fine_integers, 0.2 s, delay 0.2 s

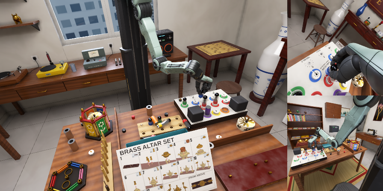R 609 104 174, 0 -1 -100, 14 99 -1, 17, tips 19 38 148, 33 74 151, 8 72 150, -13 52 67. Base. Camera 1174 -711 818, -71 42 -56, 56 82 -10
60875,10358,17445,-2159,-31320,133,1655,1895,3780,14835,3257,7441,15051,841,7249,14960,-1337,5173,6707,0,0,0

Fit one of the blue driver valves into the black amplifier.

62482,19186,15493,473,-31466,13,156,2547,7445,13251,2746,5147,14150,730,5640,14158,-1338,5199,6787,0,0,0
